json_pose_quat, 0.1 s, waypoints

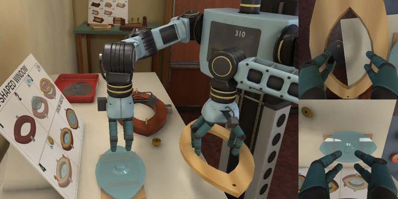R 547 37 110, 0 0 -100, 42 91 0, 28, tips 18 -22 131, 19 23 131, -19 22 131, -19 -22 131. L 352 184 107, 0 0 -100, 86 -51 0, 80, tips 19 49 131, 19 -47 132, -19 -47 132, -19 49 132. Base. Camera 835 566 493, -53 -75 -40, -82 57 3
{"right": {"position": [0.547, 0.037, 0.110], "rotation": [0.001, 0.216, 0.976, -0.002], "gripper": 0.028, "thumb": [0.018, -0.022, 0.131], "index": [0.019, 0.023, 0.131], "middle": [-0.019, 0.022, 0.131], "ring": [-0.019, -0.022, 0.131]}, "left": {"position": [0.352, 0.184, 0.107], "rotation": [0.000, -0.869, -0.495, -0.001], "gripper": 0.080, "thumb": [0.019, 0.049, 0.131], "index": [0.019, -0.047, 0.132], "middle": [-0.019, -0.047, 0.132], "ring": [-0.019, 0.049, 0.132]}, "base": [0.000, 0.000, 0.000]}

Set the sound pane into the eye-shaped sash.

{"right": {"position": [0.547, 0.037, 0.102], "rotation": [0.007, 0.214, 0.977, 0.000], "gripper": 0.027, "thumb": [0.018, -0.021, 0.131], "index": [0.019, 0.021, 0.131], "middle": [-0.019, 0.020, 0.131], "ring": [-0.019, -0.021, 0.131]}, "left": {"rotation": [0.001, -0.869, -0.495, -0.003], "gripper": 0.112, "thumb": [0.020, 0.083, 0.119], "index": [0.019, -0.093, 0.111], "middle": [-0.019, -0.092, 0.112], "ring": [-0.019, 0.093, 0.111]}, "base": [0.000, 0.000, 0.001]}
